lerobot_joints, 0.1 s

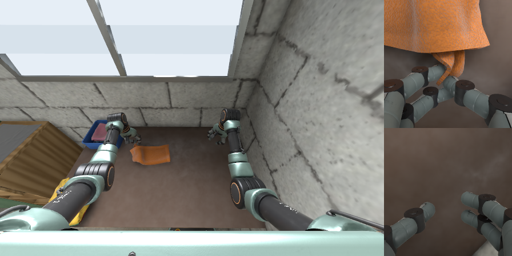R joints 27 -8 79 2 -99 -41, 578 -137 117, 10 17 -98, 70 69 19, 29, tips 0 -24 146, 12 23 147, -12 23 147. L joints 36 16 50 16 -84 -89, 605 374 53, 7 -5 -100, -20 98 -7, 0, tips 0 3 142, 12 -11 146, -12 2 142. Torso joints 851. Base. Head 0 50. Camera 132 1 768, 64 0 -77, 0 -100 0
{"right_j1.pos": 26.7, "right_j2.pos": -8.4, "right_j3.pos": 79.0, "right_j4.pos": 2.0, "right_j5.pos": -99.4, "right_j6.pos": -41.3, "right_grip.pos": 23, "right_thumb_x.pos": 0.0, "right_thumb_y.pos": -23.7, "right_thumb_z.pos": 145.6, "right_index_x.pos": 11.5, "right_index_y.pos": 22.9, "right_index_z.pos": 146.8, "right_middle_x.pos": -11.5, "right_middle_y.pos": 22.7, "right_middle_z.pos": 146.5, "left_j1.pos": 36.3, "left_j2.pos": 15.8, "left_j3.pos": 50.4, "left_j4.pos": 16.5, "left_j5.pos": -84.2, "left_j6.pos": -88.5, "left_grip.pos": 0, "left_thumb_x.pos": 0.0, "left_thumb_y.pos": 3.0, "left_thumb_z.pos": 141.5, "left_index_x.pos": 11.5, "left_index_y.pos": -10.9, "left_index_z.pos": 146.2, "left_middle_x.pos": -11.5, "left_middle_y.pos": 1.5, "left_middle_z.pos": 141.6, "t1.pos": 851.4, "forward.pos": 0.0, "left.pos": 0.0, "turn_left.pos": 0.0, "pan.pos": 0.0, "tilt.pos": 50.1}

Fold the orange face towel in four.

{"right_j1.pos": 26.7, "right_j2.pos": -8.4, "right_j3.pos": 79.0, "right_j4.pos": 2.0, "right_j5.pos": -99.4, "right_j6.pos": -41.3, "right_grip.pos": 23, "right_thumb_x.pos": 0.0, "right_thumb_y.pos": -23.8, "right_thumb_z.pos": 145.5, "right_index_x.pos": 11.5, "right_index_y.pos": 23.0, "right_index_z.pos": 146.7, "right_middle_x.pos": -11.5, "right_middle_y.pos": 23.3, "right_middle_z.pos": 146.5, "left_j1.pos": 36.2, "left_j2.pos": 16.0, "left_j3.pos": 52.6, "left_j4.pos": 16.7, "left_j5.pos": -86.4, "left_j6.pos": -88.1, "left_grip.pos": 0, "left_thumb_x.pos": 0.0, "left_thumb_y.pos": -18.2, "left_thumb_z.pos": 127.5, "left_index_x.pos": 11.5, "left_index_y.pos": 14.1, "left_index_z.pos": 133.5, "left_middle_x.pos": -11.5, "left_middle_y.pos": 12.0, "left_middle_z.pos": 135.4, "t1.pos": 851.4, "forward.pos": 0.1, "left.pos": 0.1, "turn_left.pos": 0.0, "pan.pos": 0.0, "tilt.pos": 50.0}
